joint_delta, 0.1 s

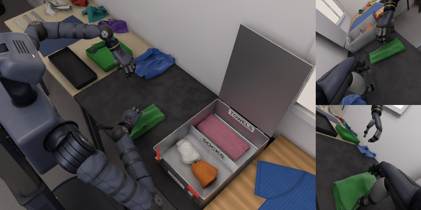R joints 23 46 -64 133 0 -55 49, 401 -53 893, 28 19 -94, 78 53 33, 80, tips 15 -1 124, 21 94 126, 4 94 125, -13 95 122, -28 94 107. L joints 79 48 -86 92 109 -58 -47, 539 155 973, 0 0 -100, -15 99 0, 30, tips 15 -24 124, 21 -69 125, 4 -70 125, -12 -70 121, -28 -72 109. Torso joints 738. Base. Camera -38 -738 2062, 41 45 -79, 73 -68 -1

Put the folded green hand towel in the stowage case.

R406458493511325434573501t500500500i500500500m500500500r500500500l500501500 L502501499503495502505499t500500500i500500500m500500500r500500500l500500500 T499 B500500500
